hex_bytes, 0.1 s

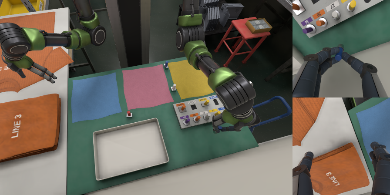R -503 559 395, 0 100 0, 99 0 -12, 126, tips 0 -75 146, 12 74 147, -12 74 147. L 301 573 159, -4 100 -8, 96 2 -28, 2, tips 0 8 144, 12 -12 146, -12 -9 146. Base. Camera 707, 0 89 46, 100 0 0

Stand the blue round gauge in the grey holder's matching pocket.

8038037FD8008008000008008008008008008008008008008AE84B7EE7FF80A854FFF800800800800800800800800800800800800
